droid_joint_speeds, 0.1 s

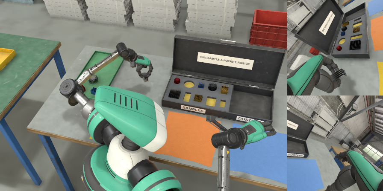R joints 20 111 42 125 87 -68 53, 499 -250 316, 43 0 -90, 90 0 43, 96, tips 15 -12 123, 21 106 124, 4 106 125, -13 107 122, -28 104 102. L joints 121 108 -77 117 97 -78 1, 428 454 134, -1 0 -100, -99 15 1, 19, tips 14 -29 124, 24 -63 126, 6 -63 125, -10 -43 56, -22 -42 51. Torso joints 118. Base. Camera -150 -657 1253, 32 62 -71, 86 -50 -6

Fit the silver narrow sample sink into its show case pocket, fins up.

[0.00, 0.00, 0.00, 0.00, 0.00, 0.00, 0.00, 0.00, 0.000, 0.000, 0.000, 0.000, 0.000, 0.000, 0.000, 0.000, 0.000, 0.000, 0.000, 0.000, 0.000, 0.000, 0.000, -0.12, -0.52, 0.02, -0.06, -0.04, 0.13, 0.08, 0.96, 0.000, 0.000, 0.000, 0.000, 0.000, 0.000, 0.000, 0.000, 0.000, 0.000, 0.000, 0.000, 0.000, 0.000, 0.000, 0.000, 0.000, 0.000, 0.00]
